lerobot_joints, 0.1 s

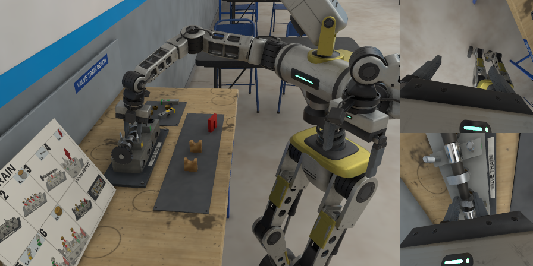R joints 104 46 -120 74 -84 70 -29, 554 -354 99, 12 -10 -99, -81 56 -15, 32. L joints 14 112 16 131 -54 97 -136, 258 310 292, 0 0 -100, 0 -100 0, 110. Torso joints 438. Base. Camera 833 748 745, -38 -77 -50, -89 46 -4
{"right_j1.pos": 103.7, "right_j2.pos": 46.4, "right_j3.pos": -119.7, "right_j4.pos": 74.3, "right_j5.pos": -83.5, "right_j6.pos": 69.9, "right_j7.pos": -29.2, "right_grip.pos": 29, "left_j1.pos": 13.9, "left_j2.pos": 111.6, "left_j3.pos": 15.7, "left_j4.pos": 131.4, "left_j5.pos": -54.1, "left_j6.pos": 96.9, "left_j7.pos": -136.0, "left_grip.pos": 100, "t1.pos": 438.3, "forward.pos": 0.0, "left.pos": 0.0, "turn_left.pos": 0.0}

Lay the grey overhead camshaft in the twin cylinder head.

{"right_j1.pos": 104.0, "right_j2.pos": 46.6, "right_j3.pos": -119.7, "right_j4.pos": 74.9, "right_j5.pos": -83.9, "right_j6.pos": 70.0, "right_j7.pos": -28.8, "right_grip.pos": 0, "left_j1.pos": 14.5, "left_j2.pos": 111.2, "left_j3.pos": 15.3, "left_j4.pos": 131.6, "left_j5.pos": -54.3, "left_j6.pos": 97.2, "left_j7.pos": -135.9, "left_grip.pos": 100, "t1.pos": 438.8, "forward.pos": -0.3, "left.pos": 0.0, "turn_left.pos": 0.0}
